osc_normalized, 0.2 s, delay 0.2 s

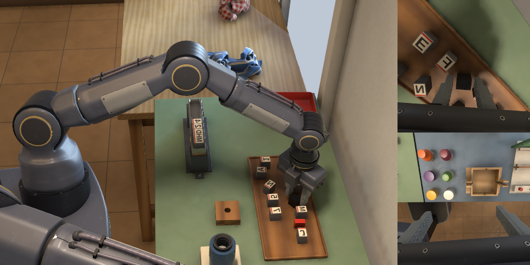R 347 -460 1127, 0 0 -100, 0 -100 0, 110. L 640 117 817, 0 0 -100, 58 -81 0, 35. Base. Camera 271 -749 1912, 10 71 -69, 99 -14 0

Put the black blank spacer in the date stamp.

[0.000, 0.000, 0.000, 0.000, 0.000, 0.000, -1.00, 0.000, 0.004, -0.001, 0.000, 0.000, 0.000, 0.59, 0.000, 0.000, 0.000]
